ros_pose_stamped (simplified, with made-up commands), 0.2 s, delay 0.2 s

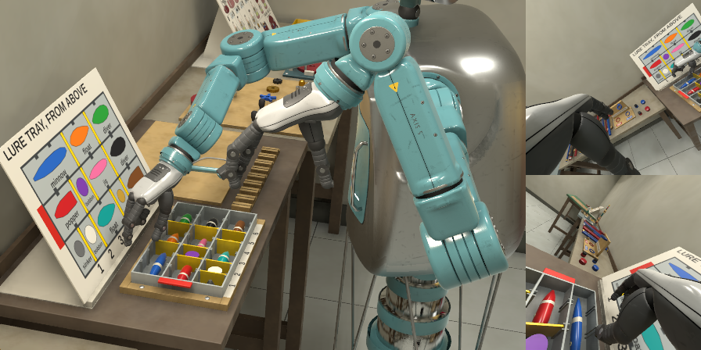R 538 114 71, 17 18 -97, 66 71 25, 33, tips 15 14 124, 15 80 125, 6 43 74. L 309 475 389, 0 0 -100, -100 0 0, 96, tips 15 12 123, 21 -106 124, 4 -106 125. Base. Camera 352 1483 900, -2 -89 -45, -100 -1 5
right_pose: {position: {x: 0.5379, y: 0.1144, z: 0.0713}, orientation: {x: 0.361, y: 0.924, z: 0.117, w: 0.047}}
right_gripper: {position: 0.0326}
right_thumb: {thumb_x: 0.0149, thumb_y: 0.0140, thumb_z: 0.1240}
right_index: {index_x: 0.0152, index_y: 0.0798, index_z: 0.1255}
right_middle: {middle_x: 0.0061, middle_y: 0.0433, middle_z: 0.0741}
left_pose: {position: {x: 0.3088, y: 0.4753, z: 0.3887}, orientation: {x: 0.706, y: -0.708, z: 0.001, w: 0.000}}
left_gripper: {position: 0.0960}
left_thumb: {thumb_x: 0.0151, thumb_y: 0.0120, thumb_z: 0.1231}
left_index: {index_x: 0.0212, index_y: -0.1057, index_z: 0.1242}
left_middle: {middle_x: 0.0041, middle_y: -0.1062, middle_z: 0.1253}
base: {forward: 0.0000, left: 0.0000, turn_left: 0.000}

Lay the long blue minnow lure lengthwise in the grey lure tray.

right_pose: {position: {x: 0.5277, y: 0.0956, z: 0.1480}, orientation: {x: 0.339, y: 0.935, z: 0.092, w: 0.034}}
right_gripper: {position: 0.0650}
right_thumb: {thumb_x: 0.0154, thumb_y: -0.0087, thumb_z: 0.1237}
right_index: {index_x: 0.0151, index_y: 0.1034, index_z: 0.1242}
right_middle: {middle_x: 0.0061, middle_y: 0.0432, middle_z: 0.0734}
left_pose: {position: {x: 0.3087, y: 0.4753, z: 0.3888}, orientation: {x: 0.706, y: -0.708, z: 0.001, w: 0.000}}
base: {forward: 0.0001, left: -0.0002, turn_left: 0.000}
